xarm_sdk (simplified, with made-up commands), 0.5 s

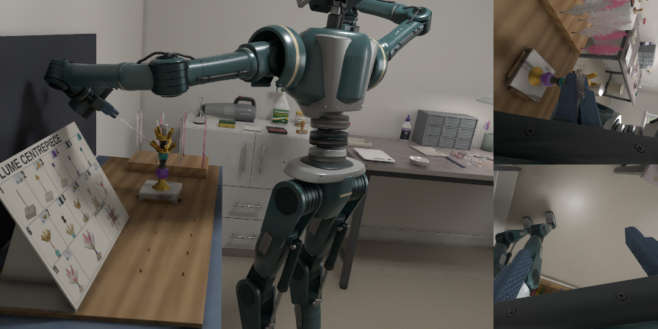R 313 -475 502, 0 0 -100, 0 -100 0, 110. L 371 523 283, 25 -80 -55, -20 -60 78, 1. Base. Camera -784 1070 548, 69 -66 -30, -66 -74 11
right.set_servo_cartesian([313.4, -474.7, 502.3, -180.0, -0.1, -0.1])
right.set_gripper_position(850)
left.set_servo_cartesian([370.9, 523.5, 282.6, 125.3, -18.0, 5.4])
left.set_gripper_position(8)
base.move(0.0, 0.0, 0.0)

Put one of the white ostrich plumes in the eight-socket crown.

left.set_servo_cartesian([367.8, 513.9, 273.5, 125.3, -18.1, 5.4])
left.set_gripper_position(2)
